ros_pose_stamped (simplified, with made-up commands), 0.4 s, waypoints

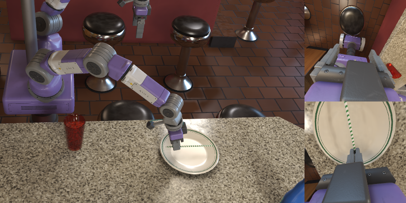R 539 -498 46, 25 1 -97, -1 -100 -1, 5. L 429 -1 273, 0 0 -100, 0 -100 0, 94. Camera 126 -1437 1129, 22 73 -65, 98 -17 14
right_pose: {position: {x: 0.5390, y: -0.4982, z: 0.0462}, orientation: {x: -0.992, y: 0.006, z: -0.127, w: 0.006}}
right_gripper: {position: 0.0054}
left_pose: {position: {x: 0.4295, y: -0.0009, z: 0.2735}, orientation: {x: 1.000, y: 0.000, z: 0.000, w: 0.000}}
left_gripper: {position: 0.0940}

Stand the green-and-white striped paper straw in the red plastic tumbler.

right_pose: {position: {x: 0.5095, y: -0.4908, z: 0.1182}, orientation: {x: -0.966, y: 0.197, z: -0.098, w: 0.139}}
right_gripper: {position: 0.0072}
